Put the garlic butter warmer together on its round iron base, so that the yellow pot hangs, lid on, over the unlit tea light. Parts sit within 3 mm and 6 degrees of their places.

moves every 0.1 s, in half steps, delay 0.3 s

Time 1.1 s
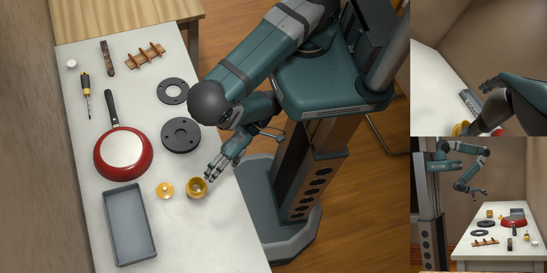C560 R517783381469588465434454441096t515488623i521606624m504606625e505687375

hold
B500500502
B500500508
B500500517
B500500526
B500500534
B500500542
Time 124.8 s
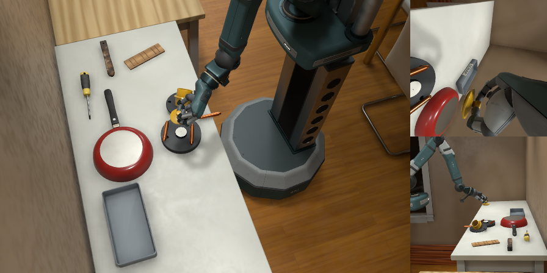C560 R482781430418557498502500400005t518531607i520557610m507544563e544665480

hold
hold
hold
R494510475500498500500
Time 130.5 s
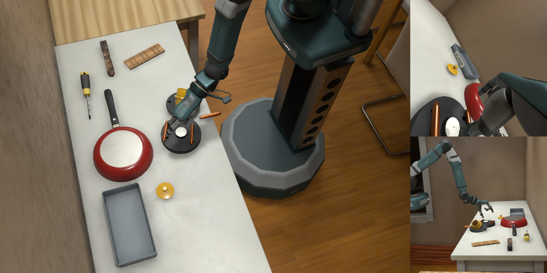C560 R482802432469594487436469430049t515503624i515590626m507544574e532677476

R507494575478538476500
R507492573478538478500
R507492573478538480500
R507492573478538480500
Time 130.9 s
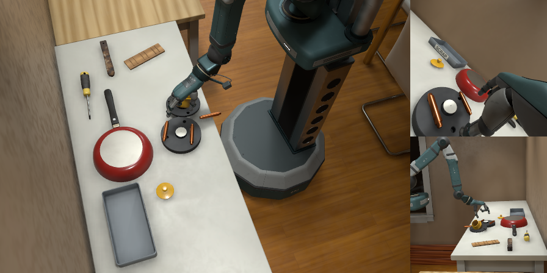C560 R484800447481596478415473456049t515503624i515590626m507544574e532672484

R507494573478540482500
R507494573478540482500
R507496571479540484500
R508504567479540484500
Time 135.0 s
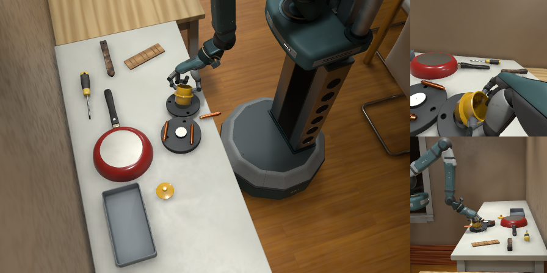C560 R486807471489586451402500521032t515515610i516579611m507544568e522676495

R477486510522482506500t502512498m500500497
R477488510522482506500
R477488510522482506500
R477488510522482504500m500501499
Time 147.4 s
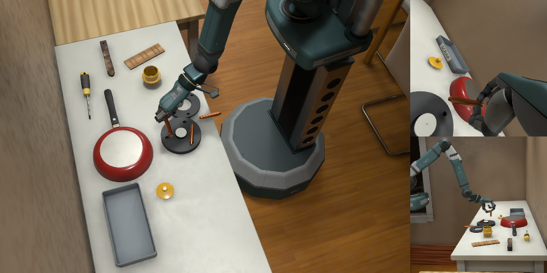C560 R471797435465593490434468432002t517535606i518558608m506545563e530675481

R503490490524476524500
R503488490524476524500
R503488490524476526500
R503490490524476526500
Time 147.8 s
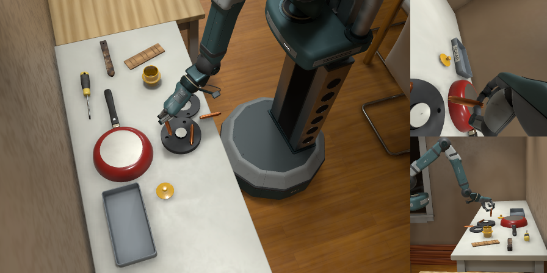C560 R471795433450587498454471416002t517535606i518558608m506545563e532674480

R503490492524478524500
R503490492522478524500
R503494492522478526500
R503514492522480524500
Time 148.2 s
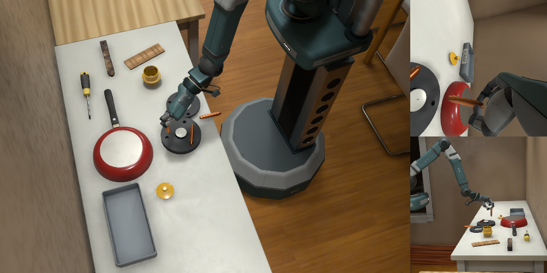C560 R470793431434575502474480405002t518535606i518558608m506545563e533674479

R501536494518484522500
R500548496511490513500
R500548498
R502530500
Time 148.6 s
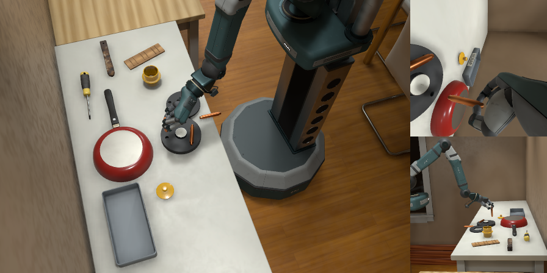C560 R470793430422562502491493401001t518535606i518558608m506545563e534675477

hold
R500500500
hold
hold
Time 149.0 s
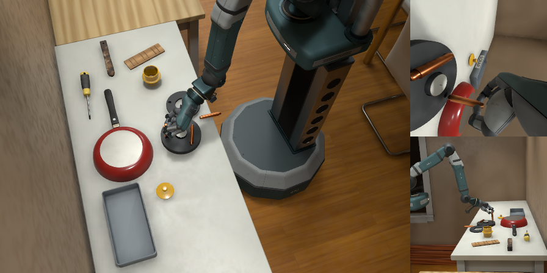C560 R470801429419559502495496400001t518535606i518558608m506545563e529683473

R498500502498502496500
R498502502497504492500
R498502502497504490500
R498502500499504492500
R498502500
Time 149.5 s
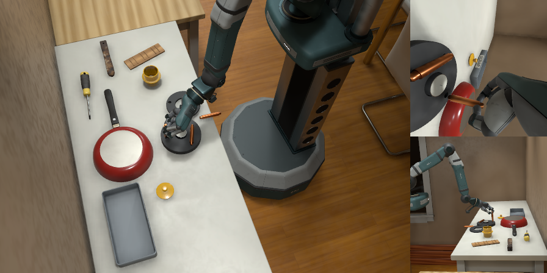C560 R470801430420560502493495400001t518535606i518558608m506545563e529683473

R500504500
R500506500
R500508500
R500510500
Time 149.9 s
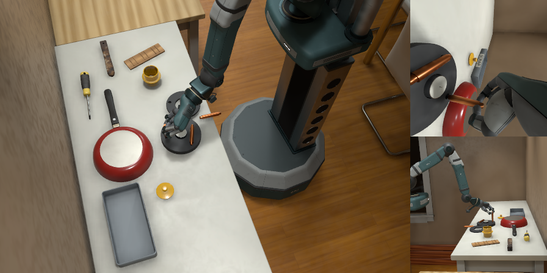C560 R470802430423564504491494401001t518535606i518558608m506545563e529682473

R500510500
R500508500
R500506500
R500504500
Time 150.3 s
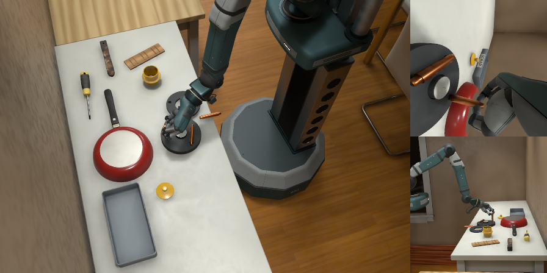C560 R470804430423564504491494401001t518535606i518558608m506545563e529684473

hold
hold
Rt502510496i502490495
Rt501500500i500499500
Rt500498500i500502500
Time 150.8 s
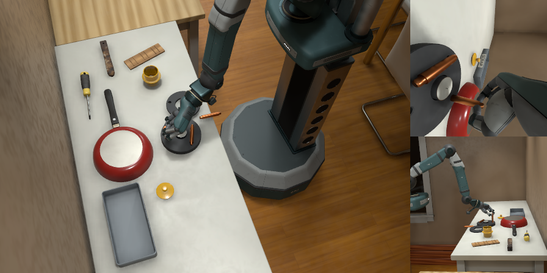C560 R470805430423564504491494401001t518535606i518558608m506545563e528685472

Rt500495501i499504500
Rt500493501i499507499m500499503
Rt500493501i499507499m500500506
Rt500498500i500504500m500500506
Rt500501499i500501500m500500506
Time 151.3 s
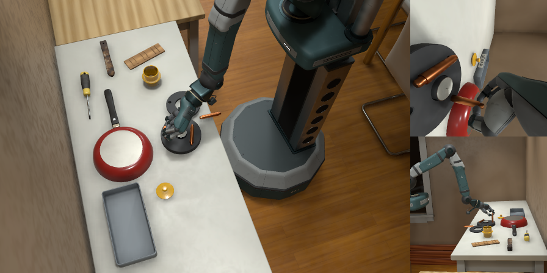C560 R470805430423564504491494401005t518533606i518560608m506545563e528685472

R510490501m500499505
R528472501500496500500m500499504
R538464500494500495500m500500503
R536470501487508487500
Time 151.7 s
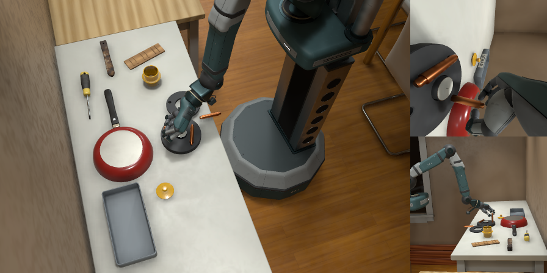C560 R470805430423564504491494401013t518528607i518566608m506544569e528685472

R526484504480514478500
R518496506476520474500
R511502507475524471500
R509504507475524471500
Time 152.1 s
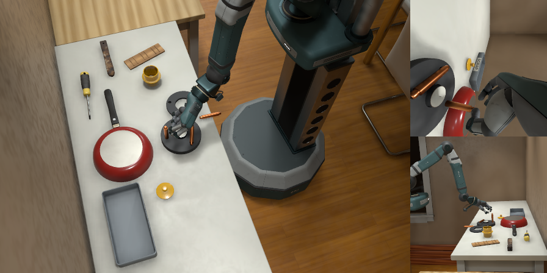C560 R476799430426567501490490401011t518529606i518565608m506544574e532679474

R509504507475524471500
R509506507473524471500
R509506507472526473500
R507504509474524473500
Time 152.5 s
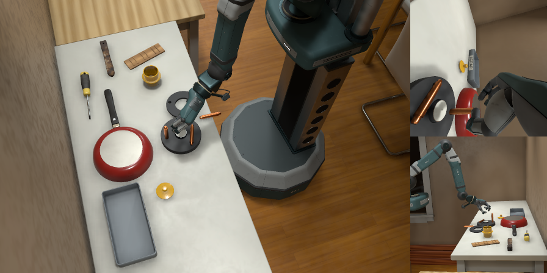C560 R480800431441581498471477407011t518529606i518565608m506544574e533677475

R509504509474524473500
R509506509474526473500
R509506509474526473500
R509506509474526473500
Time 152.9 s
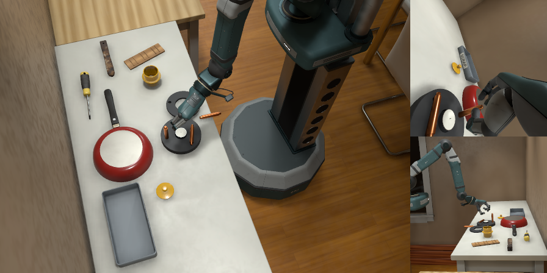C560 R482801432457590491449468420011t518529606i518565608m506544574e533676476

R509506509474526473500
R511506509474526473500
R511508509474526475500
R509508509474526475500
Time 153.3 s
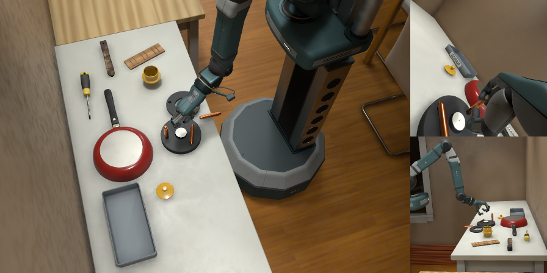C560 R485803433473594480429466438011t518529606i518565608m506544574e532676477

R509508509474526475500
R511508509474528473500
R513508511474528473500
R511508511474526475500
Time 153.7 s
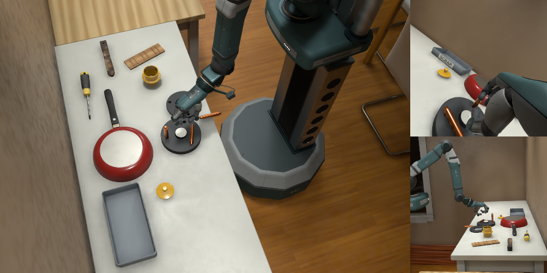C560 R488804435485593466413471460011t518529606i518565608m506544574e531677477

R511510509474526477500
R511512509474528475500
R511518509476524478500
R509526507482520482500
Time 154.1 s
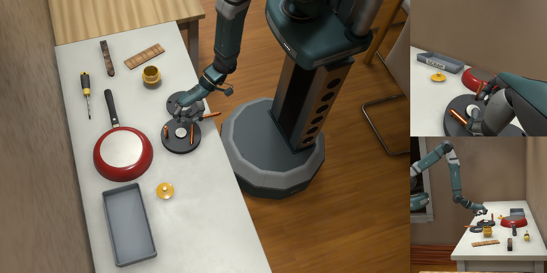C560 R491806436494587450403483483011t518529606i518565608m506544574e530679477

R506526505489512489500
hold
hold
R500500502500500500500
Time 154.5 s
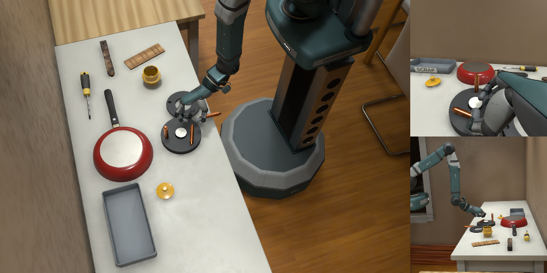C560 R493809437497578437400498502011t518529606i518565608m506544574e527683475

hold
R500508500
R502522500498502500500
R502532502
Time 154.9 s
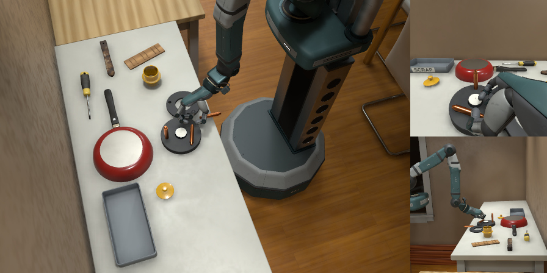C560 R493811437497577436400500504011t518529606i518565608m506544574e526685475

R500532502498502500500
R500526500
R500520500
R500514500
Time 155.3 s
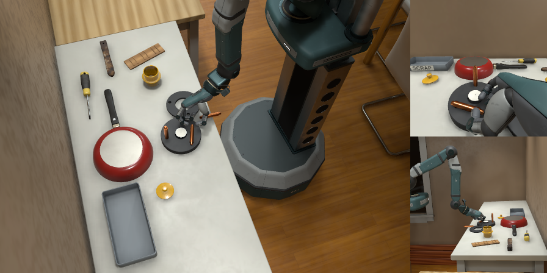C560 R494815437497576435400500505011t518529606i518565608m506544574e524689473

hold
hold
hold
Rt500505500i500495500
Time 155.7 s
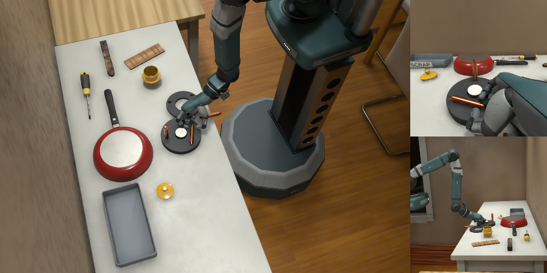C560 R494819437497575434400500505011t518529606i518565608m506544574e523694472

hold
hold
Ri501495500
Rt500501500i501495500
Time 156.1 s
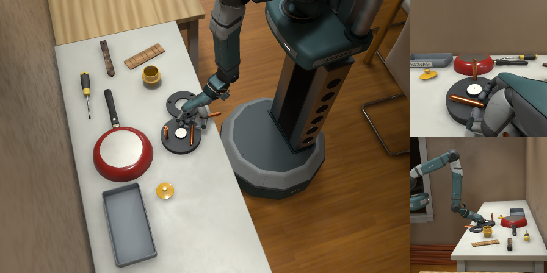C560 R494819437497576435400500505008t518531606i518563608m506544574e523694472

Rt500498500i500499500
Rt501504497i501495497m500500499
Rt501512493i502489493m500500497
Rt502517490i503485490
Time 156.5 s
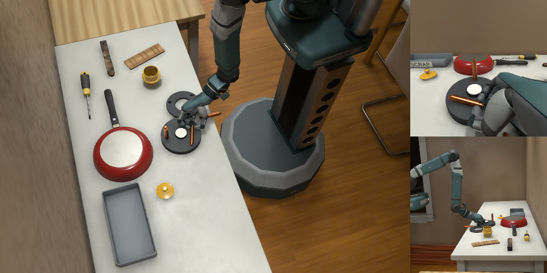C560 R494819437497576435400500505003t518533607i519559608m507544574e523694472

Rm500500497
R500486500t502517491i503483490m500500497
R500464500i503483490m500500497
R500444498504496504500m500500497
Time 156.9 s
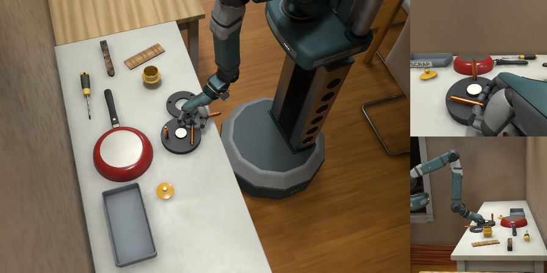C560 R494819437497576435400500505002t518534605i519558607m507544571e523694472

R500434496509488509500t502517490i503483489m500500497
R501442492517482516500
R499464488520476520500m500500497
R499480486524474522500
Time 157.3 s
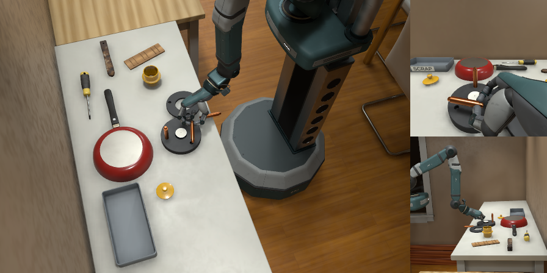C560 R494811437497577436400498503001t517535606i519558608m507544568e525687474

R499486486524474522500
R499486488524474522500t503517490m500501498
R499486488524474522500
R501486486522474522500
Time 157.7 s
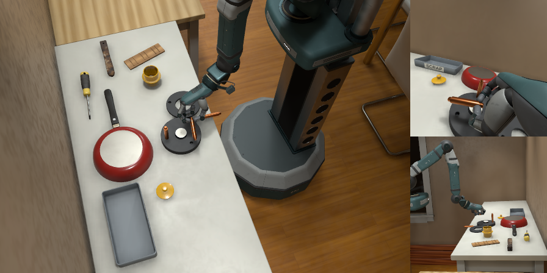C560 R493804436495585448402485484001t517535606i518558608m507544565e530678477

R501486486522474522500
R501486488524474522500
R501488488524474522500
R501488488522474522500
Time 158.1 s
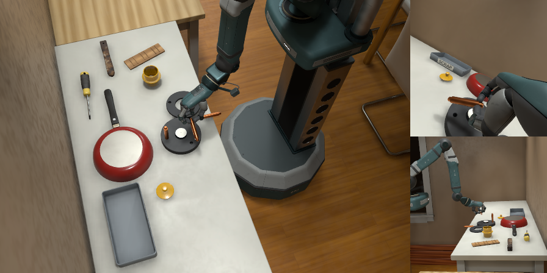C560 R493802434489592462411474463002t517535606i518558608m507545563e533675477

R501488486522474522500
R501488488522474522500
R503488488522474524500
R503488488522474524500
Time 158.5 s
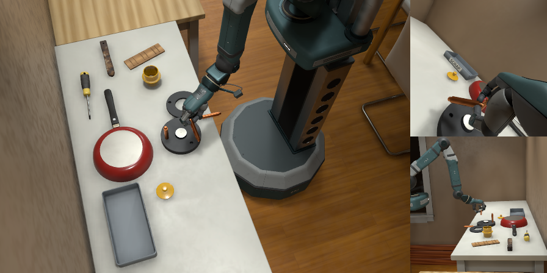C560 R492799432479595475425468442002t517535606i518558608m507545563e536673477

R501488488522474524500
R501488488522474524500
R503488488522474524500
R503488490522474524500
